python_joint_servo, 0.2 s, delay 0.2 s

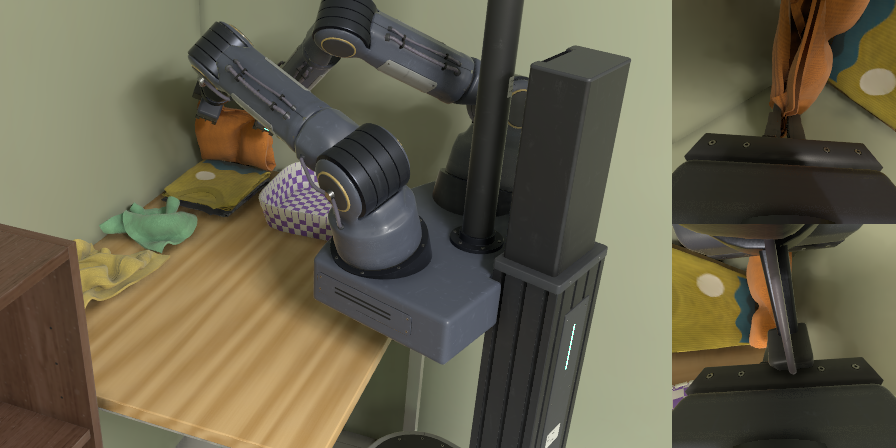R joints -57 79 -63 97 -60 3 62, 627 -143 175, 72 -37 -59, 24 -67 71, 7. L joints -9 76 22 54 -76 16 -82, 752 -98 175, 68 -41 -61, -24 67 -71, 7. Torso joints 554. Base. Camera -640 1093 866, 57 -67 -48, -75 -66 3
right.servo_j([-1.001, 1.386, -1.100, 1.698, -1.047, 0.056, 1.084])
right.gripper.move(0.007)
left.servo_j([-0.162, 1.324, 0.387, 0.950, -1.319, 0.277, -1.423])
left.gripper.move(0.007)
torso.move(0.554)
base.move(0.000, 0.000, 0.000)

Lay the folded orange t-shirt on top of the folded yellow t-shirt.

right.servo_j([-1.029, 1.402, -1.051, 1.691, -1.020, 0.106, 1.093])
right.gripper.move(0.004)
left.servo_j([-0.154, 1.280, 0.292, 1.039, -1.375, 0.200, -1.312])
left.gripper.move(0.006)
